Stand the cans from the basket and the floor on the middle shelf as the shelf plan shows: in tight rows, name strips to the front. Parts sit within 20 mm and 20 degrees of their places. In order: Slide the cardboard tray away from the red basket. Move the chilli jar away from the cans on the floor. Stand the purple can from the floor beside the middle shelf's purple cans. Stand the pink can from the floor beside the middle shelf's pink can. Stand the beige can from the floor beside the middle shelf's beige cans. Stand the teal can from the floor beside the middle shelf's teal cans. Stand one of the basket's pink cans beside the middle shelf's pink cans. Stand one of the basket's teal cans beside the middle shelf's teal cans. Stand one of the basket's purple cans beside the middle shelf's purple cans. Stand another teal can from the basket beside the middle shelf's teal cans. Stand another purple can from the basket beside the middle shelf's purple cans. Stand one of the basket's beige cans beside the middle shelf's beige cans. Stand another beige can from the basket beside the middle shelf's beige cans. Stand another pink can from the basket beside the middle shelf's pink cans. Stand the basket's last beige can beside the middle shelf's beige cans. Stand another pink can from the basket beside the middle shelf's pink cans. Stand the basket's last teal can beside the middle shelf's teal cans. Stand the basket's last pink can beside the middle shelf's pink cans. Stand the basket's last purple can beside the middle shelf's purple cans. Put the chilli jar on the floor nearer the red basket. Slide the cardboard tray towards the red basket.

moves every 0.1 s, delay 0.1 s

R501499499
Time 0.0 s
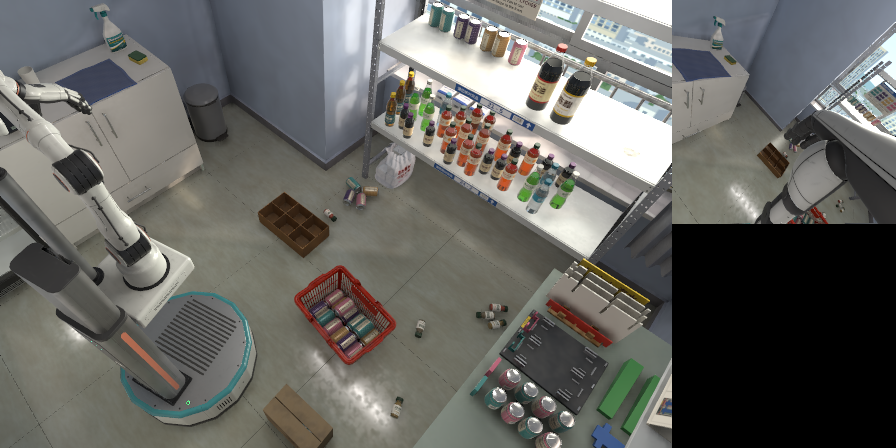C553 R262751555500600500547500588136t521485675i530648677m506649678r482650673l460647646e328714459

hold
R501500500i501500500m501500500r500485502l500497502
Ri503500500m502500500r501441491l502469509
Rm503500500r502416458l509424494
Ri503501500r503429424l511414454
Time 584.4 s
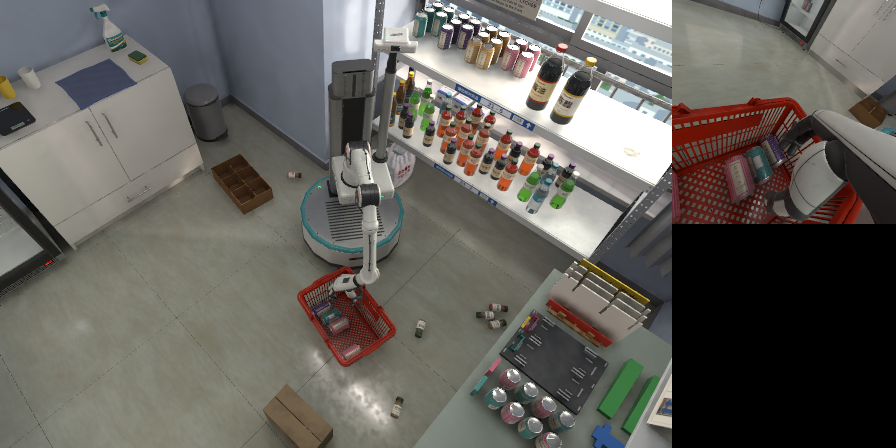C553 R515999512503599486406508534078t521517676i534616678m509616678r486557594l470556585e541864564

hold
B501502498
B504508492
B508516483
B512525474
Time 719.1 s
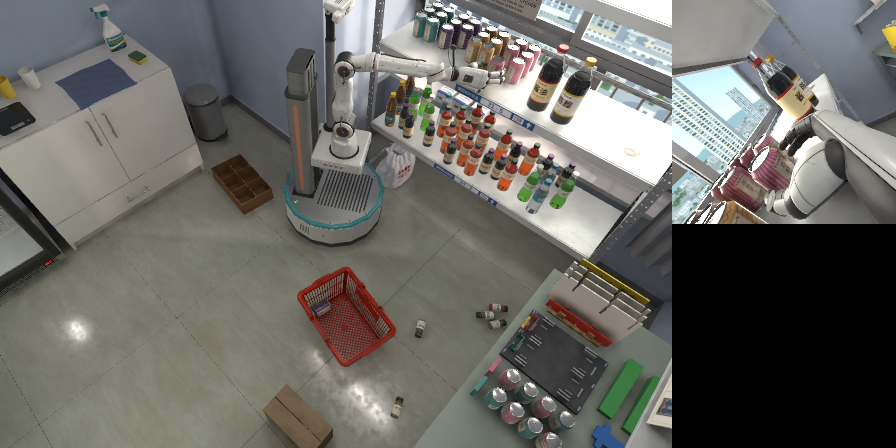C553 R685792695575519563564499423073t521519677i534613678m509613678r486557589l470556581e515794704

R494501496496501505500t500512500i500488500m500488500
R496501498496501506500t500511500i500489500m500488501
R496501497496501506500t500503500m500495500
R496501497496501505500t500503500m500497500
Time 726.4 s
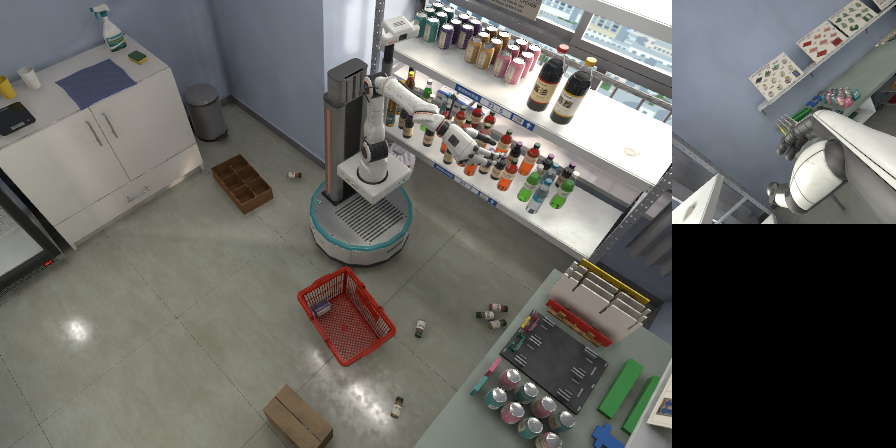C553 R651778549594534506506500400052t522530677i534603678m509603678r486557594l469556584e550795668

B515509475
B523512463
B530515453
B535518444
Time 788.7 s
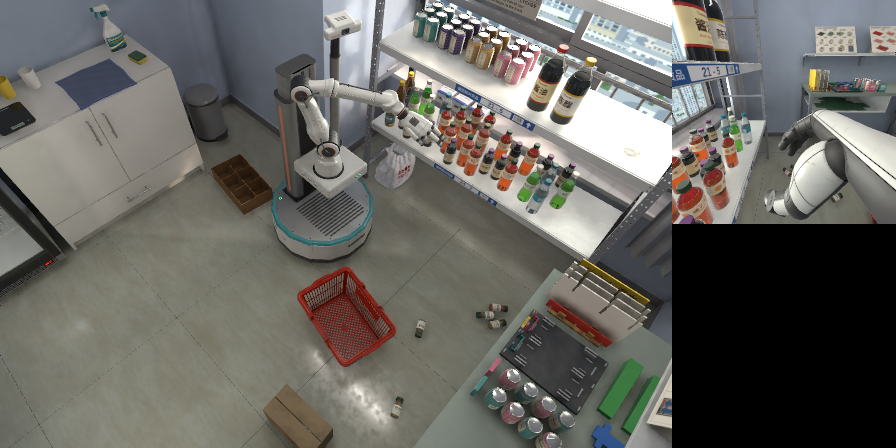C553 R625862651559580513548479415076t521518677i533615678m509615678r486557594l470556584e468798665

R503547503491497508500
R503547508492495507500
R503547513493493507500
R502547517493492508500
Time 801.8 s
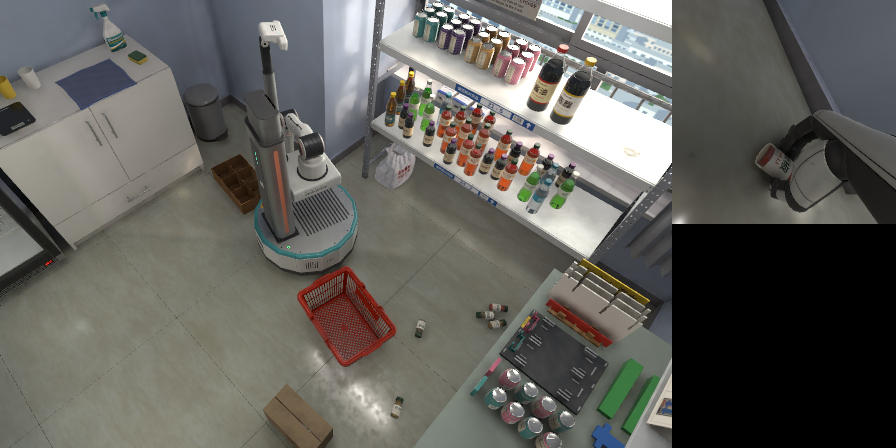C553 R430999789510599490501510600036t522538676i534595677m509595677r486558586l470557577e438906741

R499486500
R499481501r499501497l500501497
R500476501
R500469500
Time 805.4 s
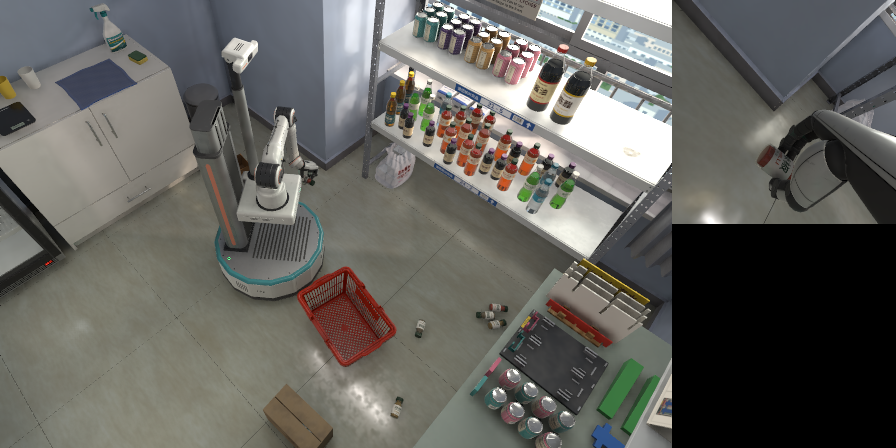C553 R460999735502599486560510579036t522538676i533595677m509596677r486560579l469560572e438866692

B459461429
B461463433
B465466438
B471471448
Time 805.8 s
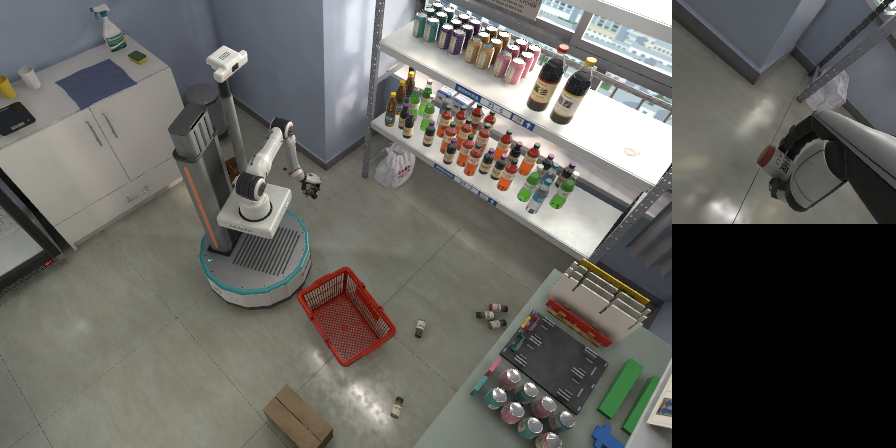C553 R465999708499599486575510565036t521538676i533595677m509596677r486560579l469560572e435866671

B478477459
B486485474
B494494489
hold
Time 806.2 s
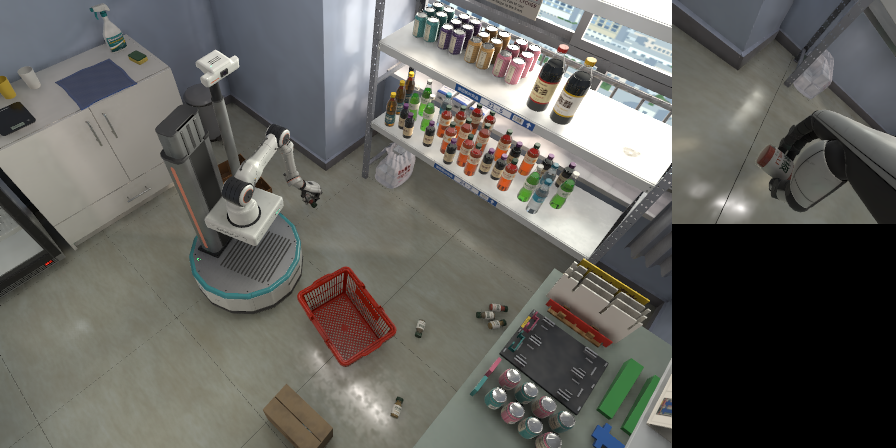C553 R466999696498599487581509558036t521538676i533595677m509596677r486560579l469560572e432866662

hold
hold
hold
R502499500
R505499501
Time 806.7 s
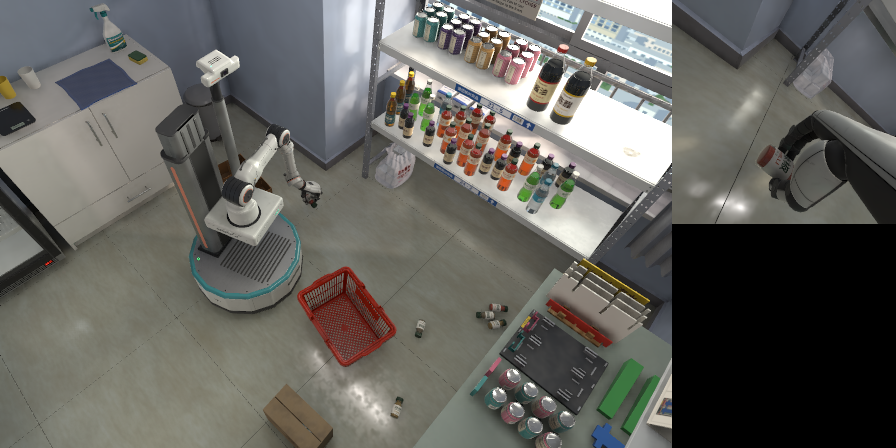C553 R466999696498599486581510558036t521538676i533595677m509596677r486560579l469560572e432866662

R508499501
R510498502
R511498502500499500500
R512498501
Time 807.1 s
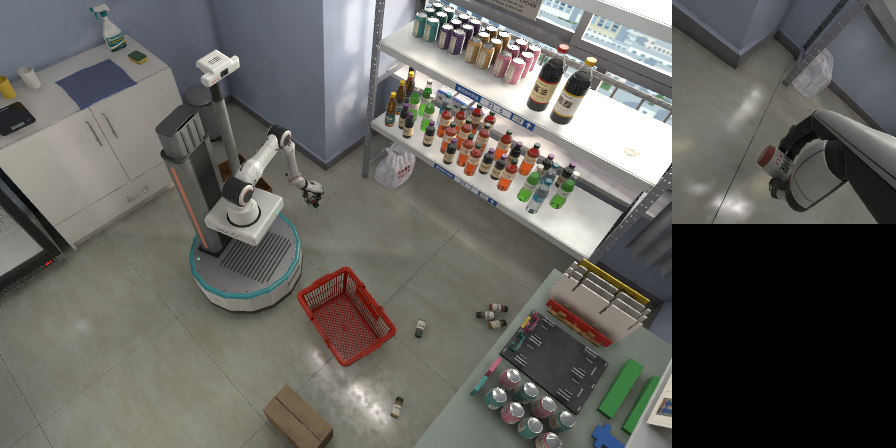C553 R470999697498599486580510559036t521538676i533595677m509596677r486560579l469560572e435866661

R513497501
R513497502501500500500
R513497501501499500500
R513497500
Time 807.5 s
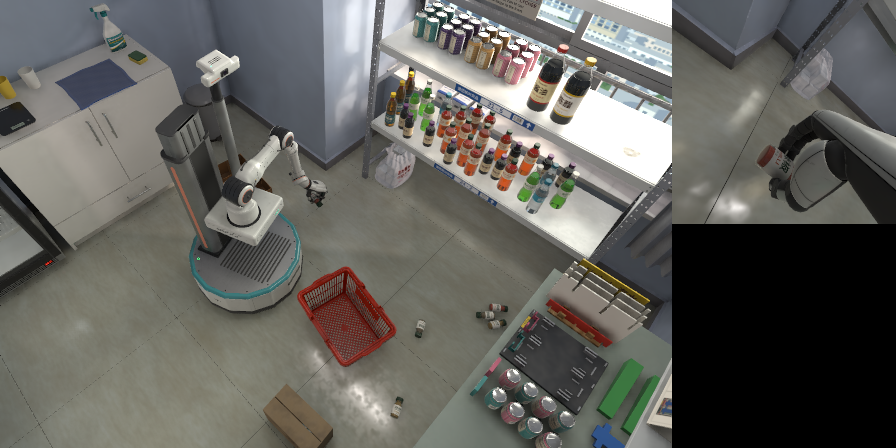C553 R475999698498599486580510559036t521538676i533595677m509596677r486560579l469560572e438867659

R514496501
R514496501500499500500
R515496500
R514496500
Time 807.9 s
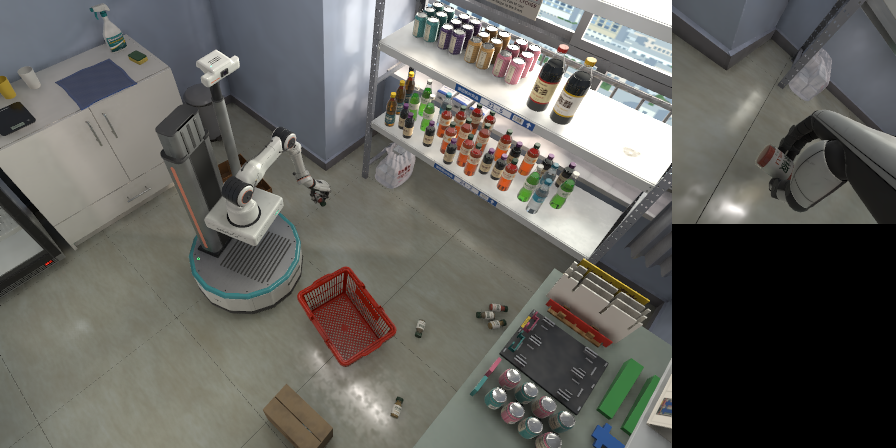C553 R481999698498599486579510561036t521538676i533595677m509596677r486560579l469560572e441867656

R513496500
R513496499
R513497499501499500500
R513497499
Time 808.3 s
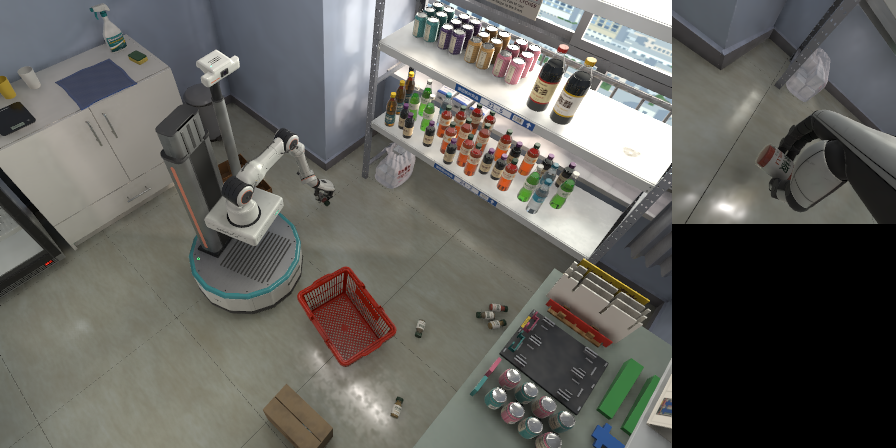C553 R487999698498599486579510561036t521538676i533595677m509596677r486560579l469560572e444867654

R512498499
R511498500500500499500
R511498499
R510498499500499500500
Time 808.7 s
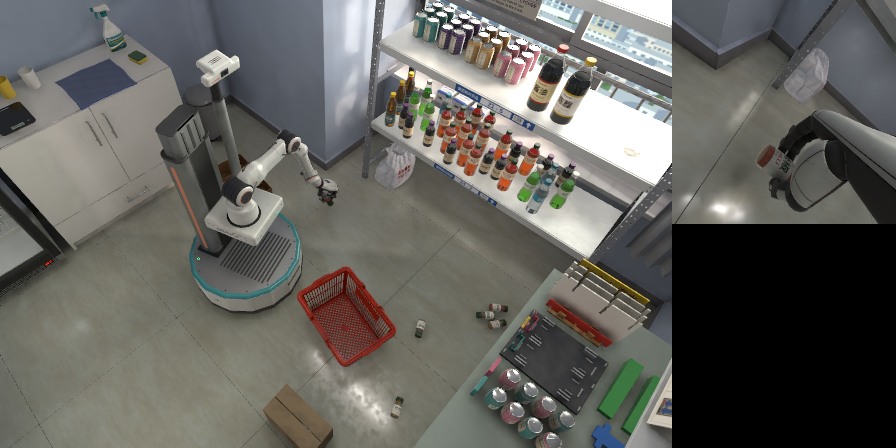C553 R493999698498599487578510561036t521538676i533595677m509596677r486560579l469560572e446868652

R509500499500499500500t501525493i499487497m499486495r500501500
R508501499
R506502499
R505503499
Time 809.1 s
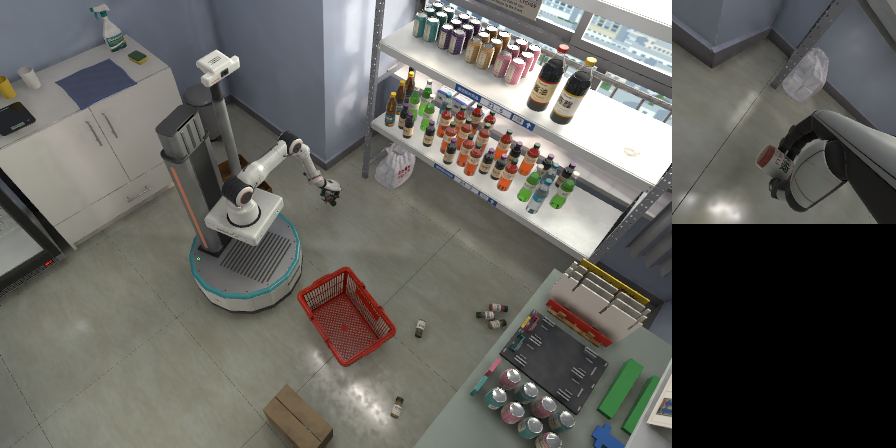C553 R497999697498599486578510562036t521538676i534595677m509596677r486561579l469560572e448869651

R503504499
R502506500
R501518500
R501529499
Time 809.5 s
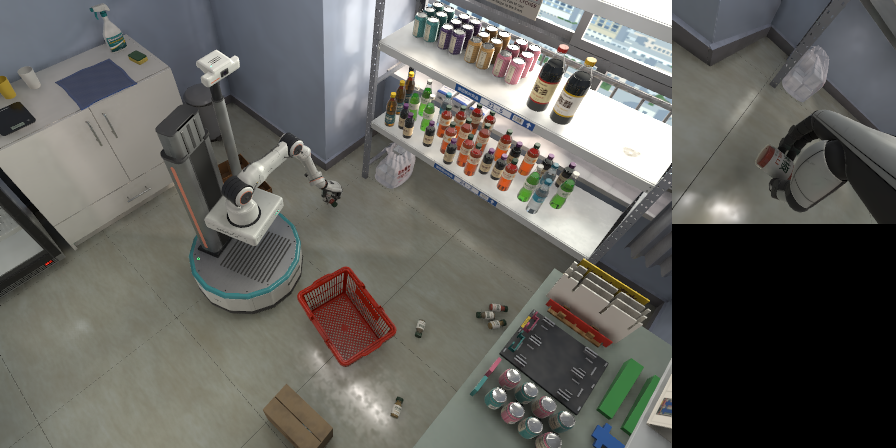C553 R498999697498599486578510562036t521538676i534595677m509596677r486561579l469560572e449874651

R499529499
R500520501
R500510501
hold
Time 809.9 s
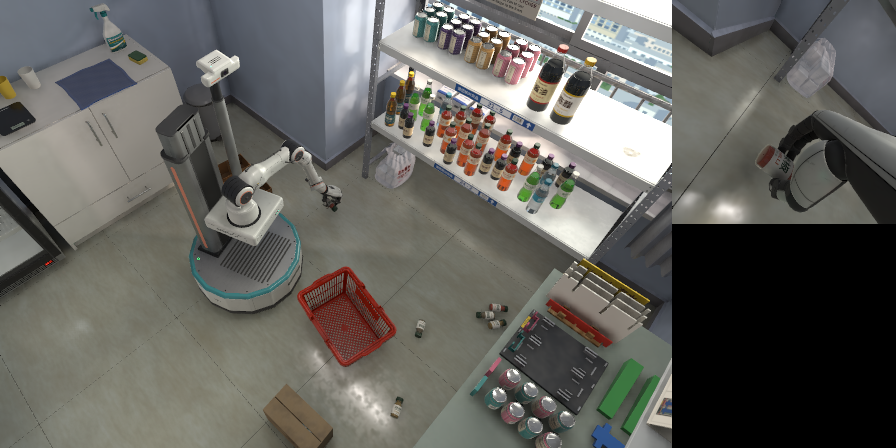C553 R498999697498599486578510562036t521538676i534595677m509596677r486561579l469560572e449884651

hold
hold
R500508500
R500518500
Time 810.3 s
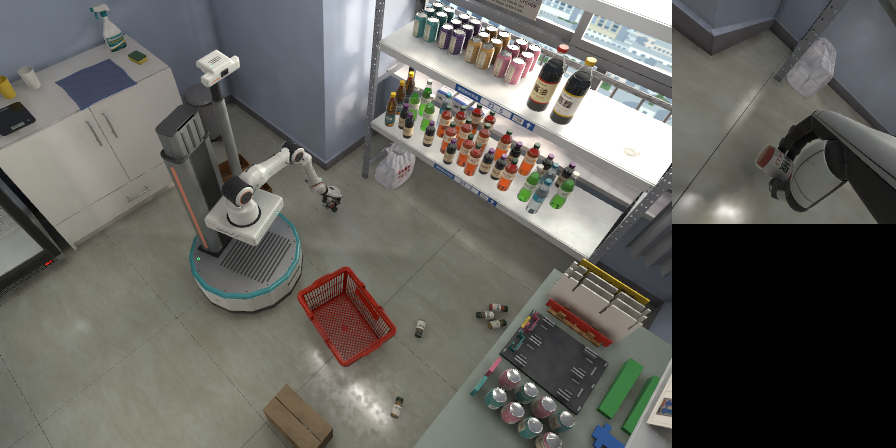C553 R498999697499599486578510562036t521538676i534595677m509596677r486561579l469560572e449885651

R499527499
R500529500
R500528500
R500525500
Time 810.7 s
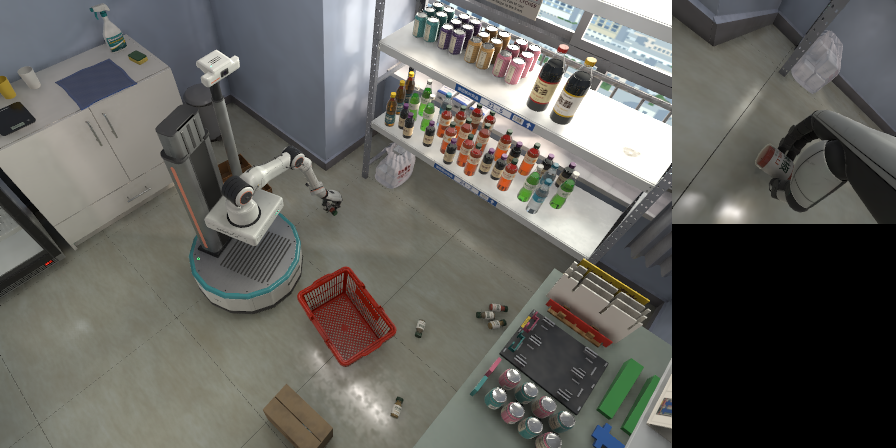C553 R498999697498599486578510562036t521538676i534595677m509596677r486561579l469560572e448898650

R500521500
R500516500
R500512501
R500511501
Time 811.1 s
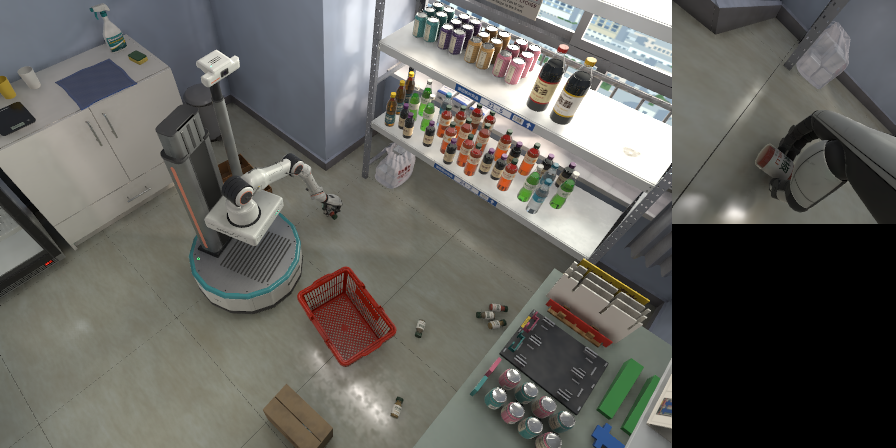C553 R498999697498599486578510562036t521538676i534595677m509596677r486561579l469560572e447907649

R500509500
R500507500
R500506501
R500506500
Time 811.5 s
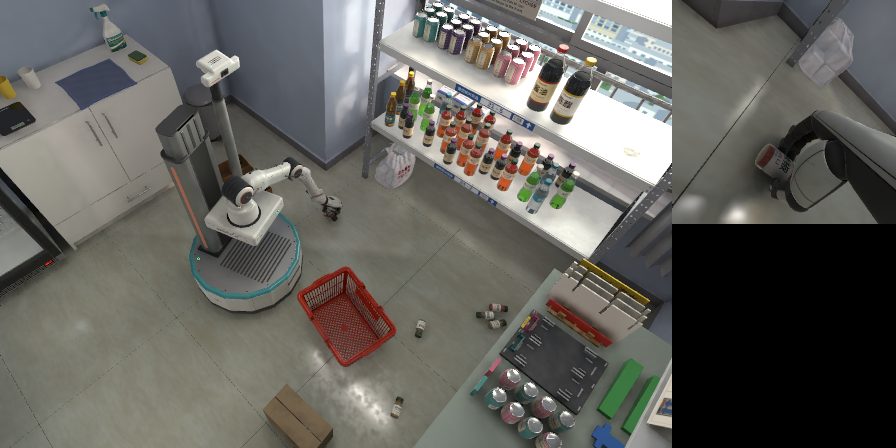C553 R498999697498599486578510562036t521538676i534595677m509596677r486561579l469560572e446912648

R500503500
hold
hold
Rt501513497i499494498m500493498
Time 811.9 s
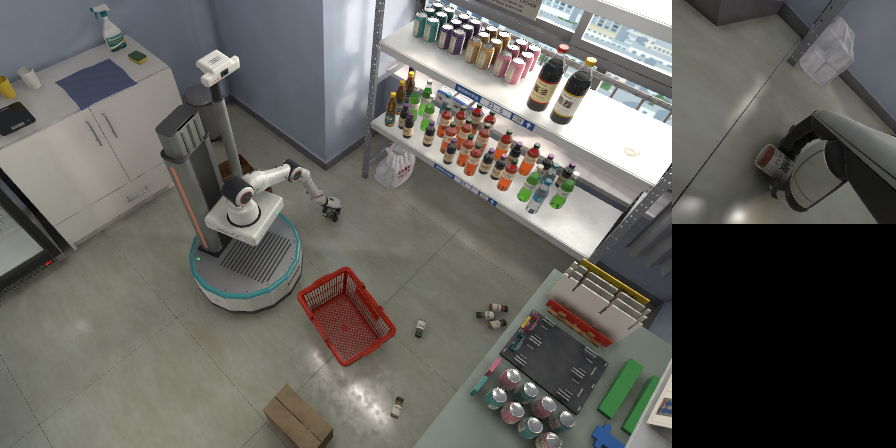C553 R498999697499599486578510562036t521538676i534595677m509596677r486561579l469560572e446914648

Rt499500500i500499500m500499500
Rt500499500i500501500m500501500
Rt500499500i500502500m500502500
Rt500499500i500503500m500502500
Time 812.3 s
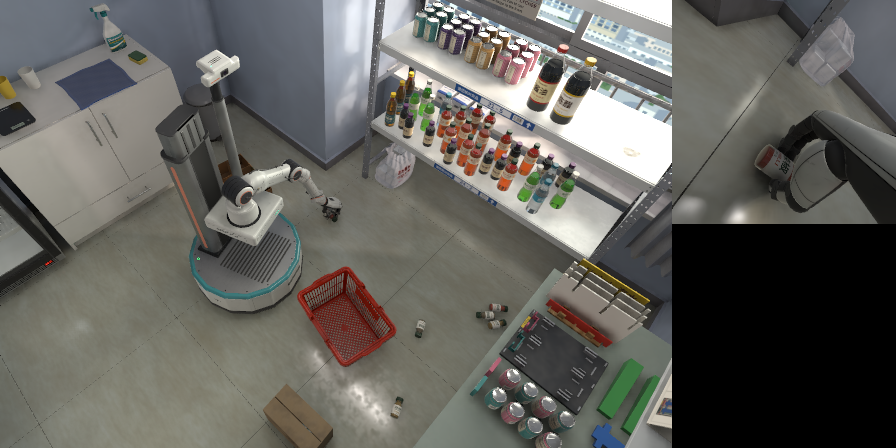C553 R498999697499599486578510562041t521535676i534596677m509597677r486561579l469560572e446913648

Rt500498500i500503500m500503500
Rt500491500i500510500m500508500r500497504l501498504
Rt501486500i500518500m500514500r500495505l500498504
Ri500520500r500498508l501497508
R500498499i500517500r500499505l500499504
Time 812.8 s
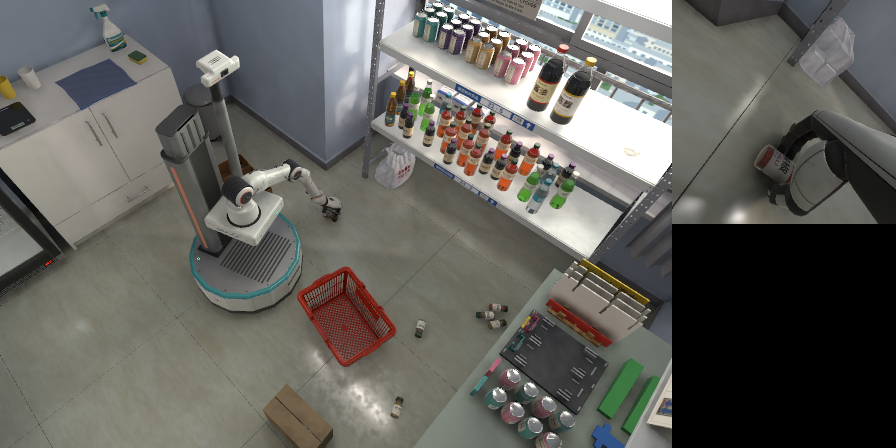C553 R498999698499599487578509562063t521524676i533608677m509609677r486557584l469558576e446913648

R500493499i500512500m500503500r500500504
R499487499r500500503l500500502
R500481500i500495501r500500503
R500477499i500492501r500500503l501500502
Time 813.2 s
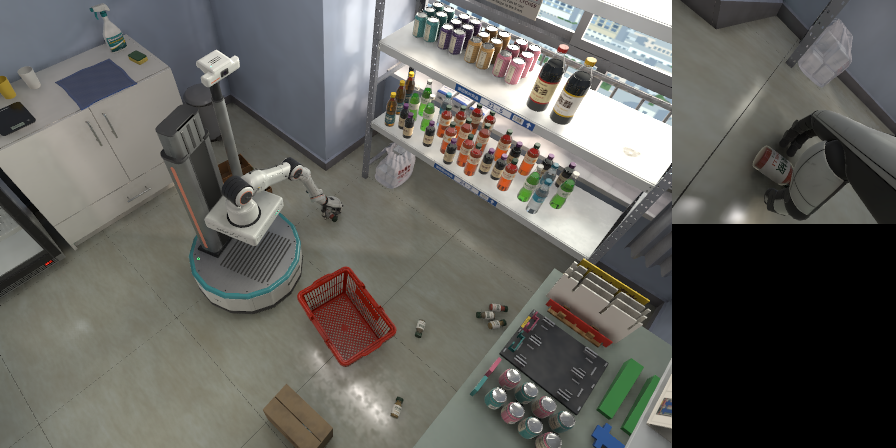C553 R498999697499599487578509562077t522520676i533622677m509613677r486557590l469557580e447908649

R500469499i500492501r500500503l501500502
R500462499r500500503l501500502
R500457500
R500454499l500499502
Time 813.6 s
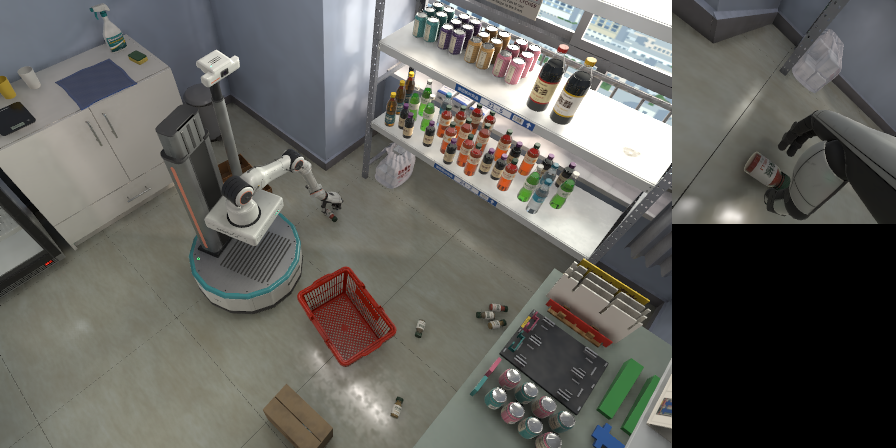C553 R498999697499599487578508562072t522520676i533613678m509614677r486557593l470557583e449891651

R500455499
R500460498
R499471499
R500481499l501500500
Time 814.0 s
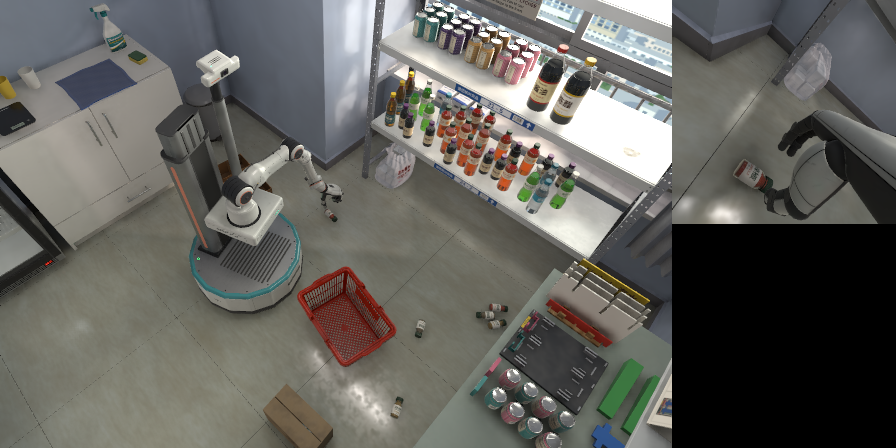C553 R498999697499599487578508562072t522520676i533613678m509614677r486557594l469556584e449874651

R500490499
hold
hold
hold
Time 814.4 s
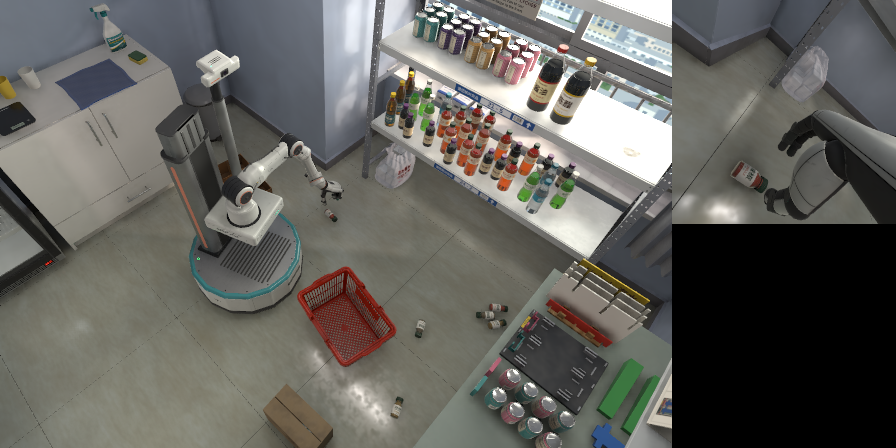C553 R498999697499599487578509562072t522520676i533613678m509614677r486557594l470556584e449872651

hold
B496501505
B489501514
R499499500 B481502525
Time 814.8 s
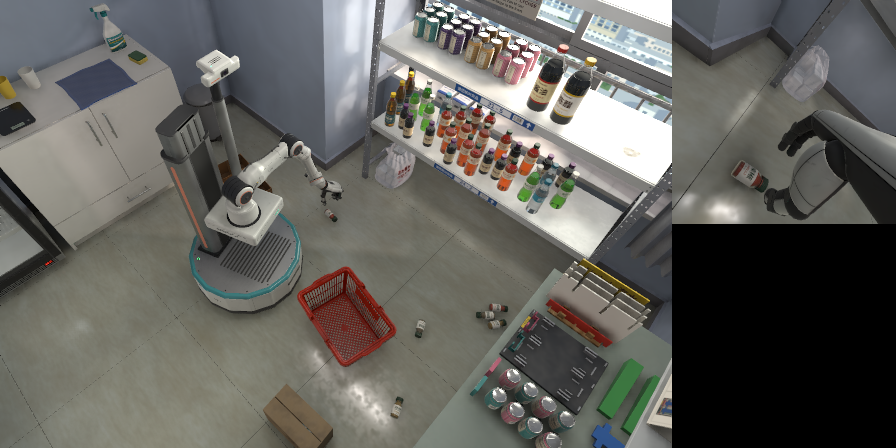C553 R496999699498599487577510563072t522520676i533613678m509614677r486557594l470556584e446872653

B474502535
B468503544
B462503553
B456503561
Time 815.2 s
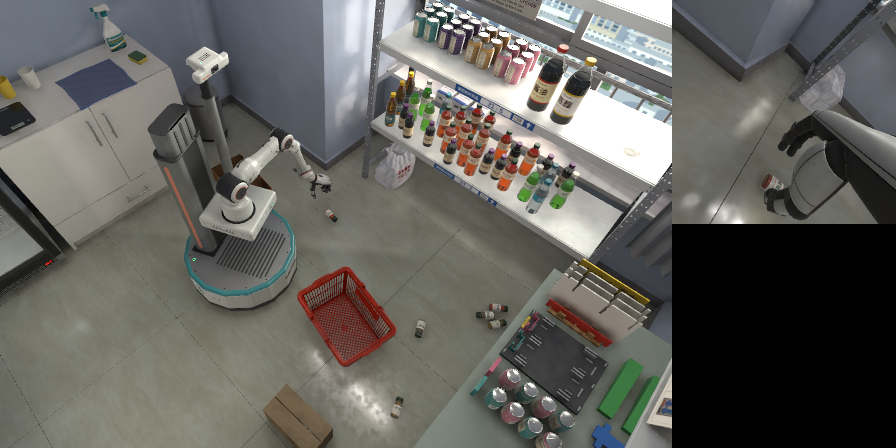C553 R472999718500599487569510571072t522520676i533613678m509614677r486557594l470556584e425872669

B451503566
B448503571
B446503575
B443503579
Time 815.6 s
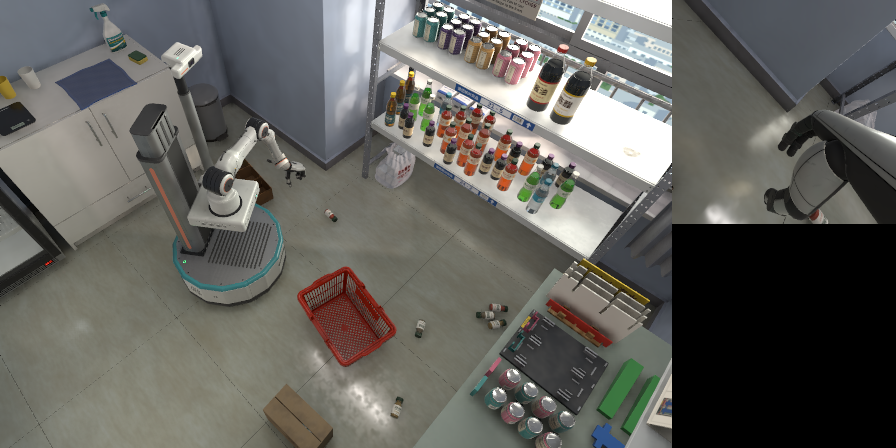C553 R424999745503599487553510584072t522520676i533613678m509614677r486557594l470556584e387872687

B443503578
B443503579
B444503577
B447503573
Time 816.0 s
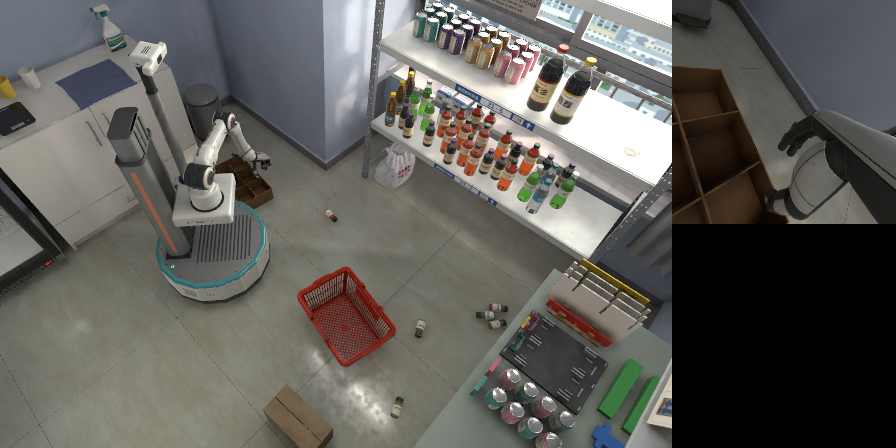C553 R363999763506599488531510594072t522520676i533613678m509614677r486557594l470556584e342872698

B451503569
B455503562
B460503555
B466503548
